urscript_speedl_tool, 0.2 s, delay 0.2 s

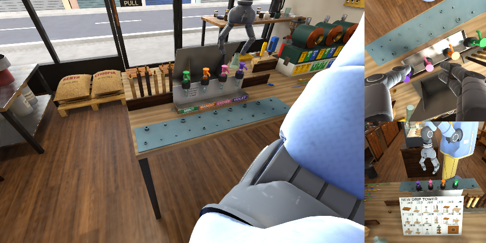R 244 261 813, -4 100 1, -98 -5 18, 69, tips 0 -47 177, 15 45 178, -15 45 178. Base. Camera 1374, 0 66 75, 100 0 0

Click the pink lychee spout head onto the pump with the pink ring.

speedl(in_tool([0.129, -0.073, -0.045, 0.04, 0.00, 0.00]), a=5)
rq_move(138)
set_thumb([0.000, 0.000, 0.000])
set_index([0.000, 0.000, 0.000])
set_middle([0.000, 0.000, 0.000])
set_base([0.000, 0.000, 0.00])
